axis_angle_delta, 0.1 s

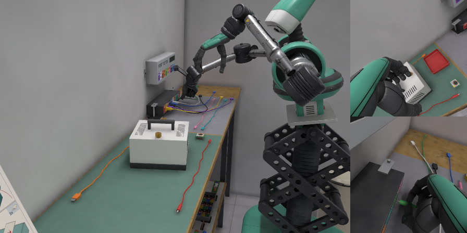R 617 -250 26, 40 -2 -92, -6 -100 0, 0, tips 17 37 106, 20 54 108, 7 44 64, -10 43 57, -22 41 52. L 372 332 308, 0 0 -100, -100 0 0, 61, tips 15 -9 125, 21 -85 126, 4 -85 125, -12 -86 122, -27 -87 110. Base. Camera 169 1622 538, 24 -92 -30, -97 -26 1

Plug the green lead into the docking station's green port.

right position: 0.8 -0.1 0.0; rotation: -0.04 -0.61 -0.79 1.3; gripper: 0.0; thumb: 0.4 2.3 -1.5; index: 0.4 -2.1 -1.7; middle: 0.0 0.0 -0.1; ring: 0.0 0.0 0.0; little: 0.0 0.1 -0.1
left position: 0.1 0.0 0.0; gripper: 6.1; thumb: 0.0 0.0 0.0; index: 0.0 0.1 0.0; middle: 0.0 0.0 0.0; ring: 0.0 0.0 0.0
base: 0.0 0.0 0.0
